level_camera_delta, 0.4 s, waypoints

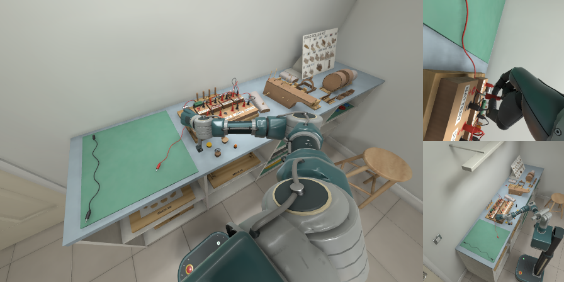R -93 499 542, 19 53 83, -98 0 22, 1, tips 18 34 106, 19 56 108, 7 44 65, -10 42 58, -21 41 53. Base. Head -36 52. Camera 1397, 0 79 62, 100 0 0

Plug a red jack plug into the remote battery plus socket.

R500498501500500500499t500504498i501496498m500500500r500500500l500500500 B500500500 E500500
